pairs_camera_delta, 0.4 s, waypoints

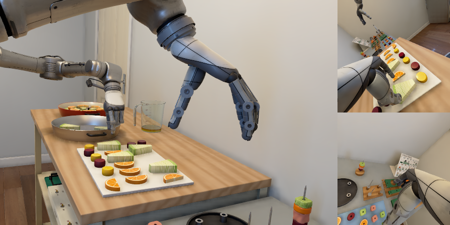R 69 21 518, -7 98 19, 96 11 -25, 104, tips 9 -10 133, 25 112 135, 7 113 135, -11 113 131. L -222 63 1169, -7 98 19, -40 -21 89, 31, tips 13 -18 134, 16 -84 135, 7 -47 80, -11 -43 71. Base. Camera 385, 7 -98 -19

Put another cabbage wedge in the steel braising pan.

R: position x=-1 y=-1 z=+0 | L: position x=-2 y=+46 z=+8 rotation rx=-0.7 ry=-0.3 rz=-0.9 thumb thumb_x=+0 thumb_y=-1 thumb_z=+0 index index_x=+0 index_y=+2 index_z=+0 middle middle_x=+0 middle_y=+0 middle_z=+0 ring ring_x=+0 ring_y=+0 ring_z=+0 | base forward=+0 left=+0 turn_left=+0.0
